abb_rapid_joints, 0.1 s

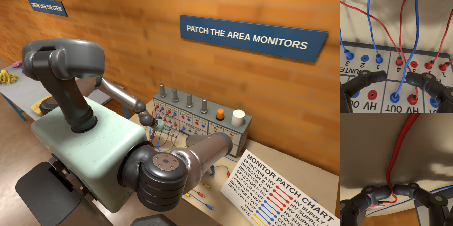R joints 63 8 -124 65 -58 -44 120, 540 -181 4, 42 -40 -81, 77 63 9, 1, tips 0 -16 128, 23 104 128, 0 2 132, -23 103 129. L joints 79 42 -123 110 -28 -49 50, 544 181 152, 58 -4 -82, -1 100 -5, 27, tips 0 23 129, 23 -100 131, 0 -21 130, -23 -103 129. Torso joints 927. Base. Camera -75 -415 1071, 55 48 -68, 59 -80 -9
T_ROB_R: MoveAbsJ [62.8,8.0,-124.0,65.4,-58.0,-44.3,120.1], vmax, fine, tool0;
T_ROB_R: g_MoveTo 0.7;
T_ROB_R: Set_thumb [0.0,-16.1,128.2];
T_ROB_R: Set_index [23.0,103.6,128.3];
T_ROB_R: Set_middle [0.0,2.3,131.5];
T_ROB_R: Set_ring [-23.0,102.6,129.1];
T_ROB_L: MoveAbsJ [79.3,41.7,-122.6,109.7,-28.1,-48.7,49.9], vmax, fine, tool0;
T_ROB_L: g_MoveTo 26.9;
T_ROB_L: Set_thumb [0.0,23.1,129.0];
T_ROB_L: Set_index [23.0,-100.5,131.1];
T_ROB_L: Set_middle [0.0,-21.5,130.3];
T_ROB_L: Set_ring [-23.0,-102.5,129.1];
Set_torso [927.2];
Set_base [0.0,0.0,0.0];

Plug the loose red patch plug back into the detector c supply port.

T_ROB_R: MoveAbsJ [63.5,8.7,-123.4,67.3,-58.9,-45.2,121.1], vmax, fine, tool0;
T_ROB_R: g_MoveTo 0.0;
T_ROB_R: Set_thumb [0.0,-11.6,128.8];
T_ROB_R: Set_index [23.0,103.2,128.6];
T_ROB_R: Set_middle [0.0,-0.1,130.8];
T_ROB_L: MoveAbsJ [79.3,41.8,-122.6,109.8,-28.2,-48.7,49.9], vmax, fine, tool0;
T_ROB_L: g_MoveTo 27.3;
T_ROB_L: Set_thumb [0.0,23.7,129.1];
T_ROB_L: Set_index [23.0,-103.9,127.7];
T_ROB_L: Set_middle [0.0,-22.0,131.0];
T_ROB_L: Set_ring [-23.0,-103.4,129.1];
Set_base [0.0,0.1,0.0];
